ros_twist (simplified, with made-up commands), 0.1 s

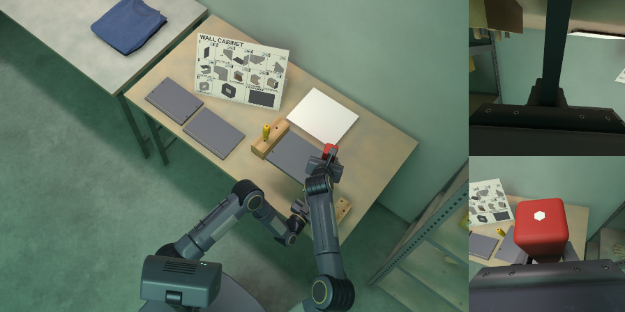R 651 12 465, 73 26 -64, 34 -94 -1, 42. L 662 6 125, 100 0 -1, 0 100 -1, 16. Base. Camera -62 -261 1924, 32 32 -89, 65 -76 -4

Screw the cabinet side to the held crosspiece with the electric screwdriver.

right_twist: {linear: {x: 0.009, y: 0.001, z: -0.063}, angular: {x: 0.00, y: 0.00, z: 0.00}}
right_gripper: {position: 0.032}
left_twist: {linear: {x: 0.000, y: 0.000, z: 0.000}, angular: {x: 0.00, y: 0.00, z: 0.00}}
left_gripper: {position: 0.000}
cmd_vel: {linear: {x: 0.000, y: 0.000}, angular: {z: 0.00}}
